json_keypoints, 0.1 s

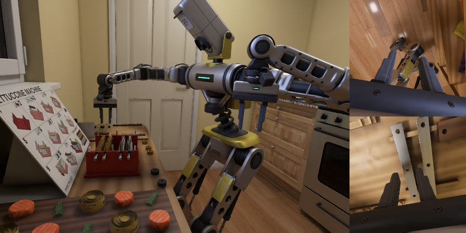R 433 -370 64, 1 0 -100, 95 -32 1, 28. L 220 340 197, 0 0 -100, 64 -77 0, 40. Base. Camera 709 703 341, -53 -82 -22, -84 54 5
{"right": {"points": [432.6, -370.4, 184.3, 410.4, -362.7, 64.2, 456.2, -377.9, 64.5]}, "left": {"points": [219.8, 340.3, 317.1, 239.1, 317.2, 197.2, 200.9, 362.9, 197.0]}, "base": [0.0, 0.0, 0.000]}

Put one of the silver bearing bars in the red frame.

{"right": {"points": [433.7, -370.1, 177.3, 410.5, -362.6, 57.4, 456.3, -377.9, 57.3]}}
